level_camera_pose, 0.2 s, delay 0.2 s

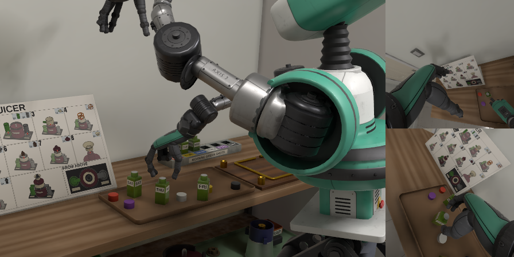R -58 542 1428, 1 100 0, -94 1 33, 46, tips 15 16 124, 24 77 125, 6 78 125, -10 40 66, -22 39 60. L -164 144 1414, 0 100 0, 88 0 -48, 96, tips 15 12 123, 21 -106 124, 4 -106 125, -13 -107 122, -28 -104 102. Base. Camera 637, 1 27 96, 100 -4 0
R485635607501600500406501533046t500500500i500500500m500500500r500500500l500500500 L459536604500600500588500452096t500500500i500500500m500500500r500500500l500500500 B500500500

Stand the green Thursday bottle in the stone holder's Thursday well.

R485637607501600500406501533045t500502500r500501499
